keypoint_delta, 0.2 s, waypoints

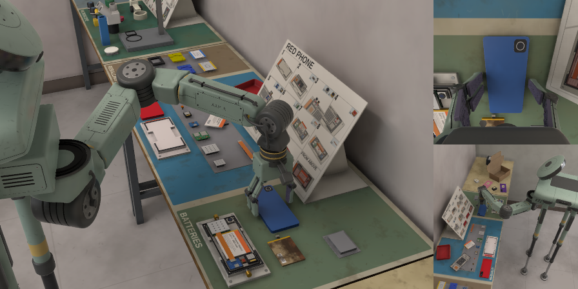R 113 866 1027, 0 100 0, 94 0 35, 87. Base. Camera 889, -2 56 83, 100 3 0

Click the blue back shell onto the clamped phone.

R500506500500501500500501500
